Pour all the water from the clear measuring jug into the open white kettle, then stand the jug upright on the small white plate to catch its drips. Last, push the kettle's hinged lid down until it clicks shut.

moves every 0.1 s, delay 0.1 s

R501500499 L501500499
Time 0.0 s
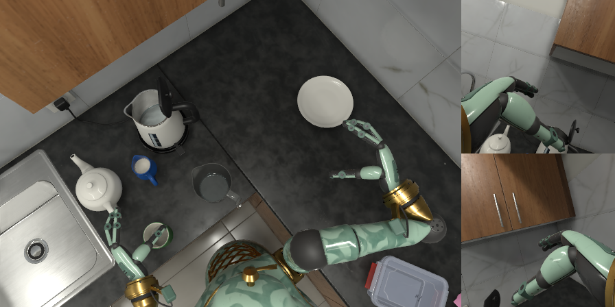C576 R551661289412532534521462590081t513490603i518589604m503590605e534661243 L452684257525532591590526466081t513510603i518411604m503411605e430678166

Rt506503501i500503499m500501500
Rt531522501i501508497m500508499
Rt549548489i503521488m500519496
Rt542569472i504526481m500530487
Rt509575461i504523481m500528483
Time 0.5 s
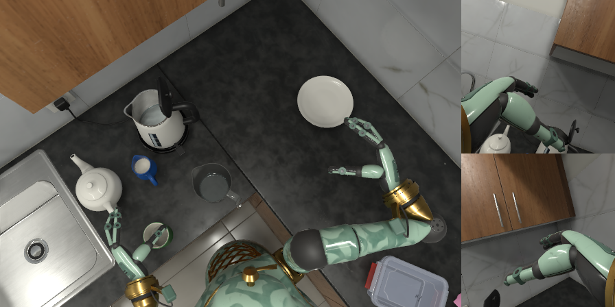C576 R552661289412532534521462590077t543509604i519598601m503599604e534661243 L452684258525532591590526466081t513510603i518411604m503411605e430678166

Rt487555468m500515489
Rt484527484i501505495m500509492
Rt490508497i500500499
Ri499484509m501493505
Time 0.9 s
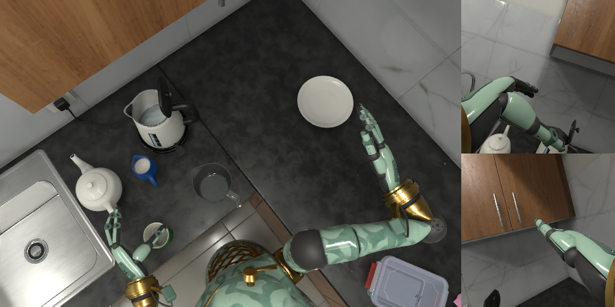C576 R552661289412532534521462590026t554583564i522618584m503625589e534661243 L452684258525532591590526466081t513510603i518411604m503411605e430678166

R500500498t501499501i498464510m501470513
Rt501498502i497457502m501452509
Rt501498502i498467495m500456498 L500500498
Rm500474494
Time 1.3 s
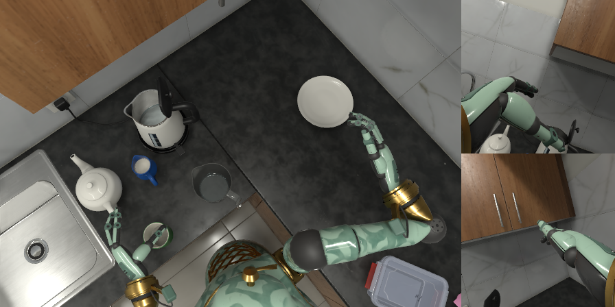C576 R551661289412532535522462590000t552583565i520584595m504597600e534661243 L452684258525532591590526466081t513510603i518411604m503411605e430678166

Rt502498501i500494497m500490495
R501500499
hold
R500503500500499500500m500499500
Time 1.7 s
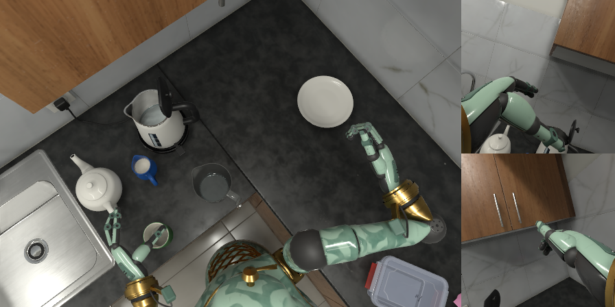C576 R551661289412532535522462590000t553581567i519567588m504571593e534661243 L452684257525532591590526466081t513510603i518411604m503411605e430678166

R497509501499498499500
R494519502498495498500
R491528504497492497500
R489537507496490496500
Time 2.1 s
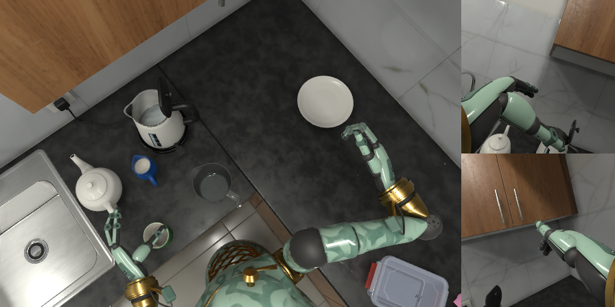C576 R550665290411534530517463591000t554580567i519567588m504570593e534661244 L452684257525532591590526466081t513510603i518411604m503411605e430678166

R487544508495488495500
R485548507495487494500
R485548506495486494500
R485548503496485495500
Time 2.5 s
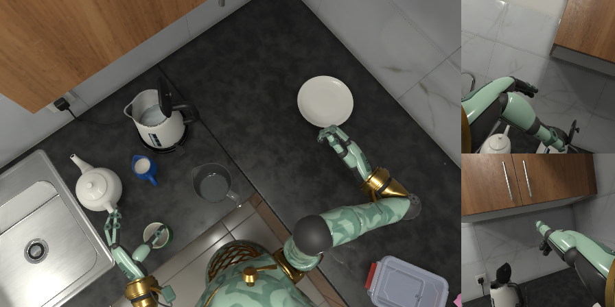C576 R544684293410541512499469595000t554580567i519567588m504570593e536662250 L452684257525532591590526466081t513510603i518411604m503411605e430678166

R485549498497484495500
R485548492497482496500e513509527
R486547488498481497500e514512529
R486546485499480499500e516514528
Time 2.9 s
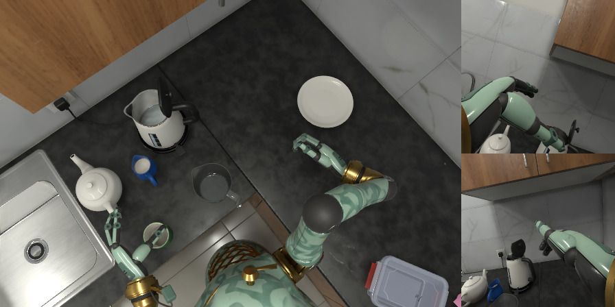C576 R537706292412546487473475593000t554580567i519567588m504570593e542664261 L452684257525532591590526466081t513510603i518411604m503411605e430678165

R486545483500479500500e517517527
R487541481502478501500e518520526
R489537479503478503500
R490533477504478505500
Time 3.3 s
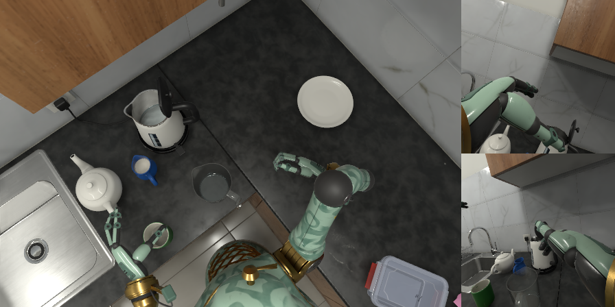C576 R530726284420545460445474580000t554580567i519567588m504570593e550672273 L452684258525532591590526466081t513510603i518411604m503411605e430678165

R491530476506477507500
R492526476507478509500
R492523477507479511500
R493519479509480512500e511528514
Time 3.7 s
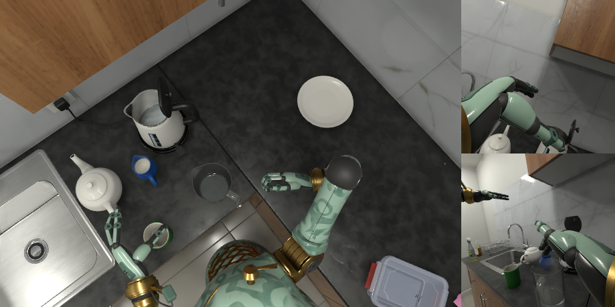C576 R527740274433541438426461555000t554580567i519567588m504570593e560683281 L452684258525532591590526466081t513510603i518411604m503411605e430678165

R494516480510482514500
R494513481510483515500
R494511482511484516500
R495510484512486517500
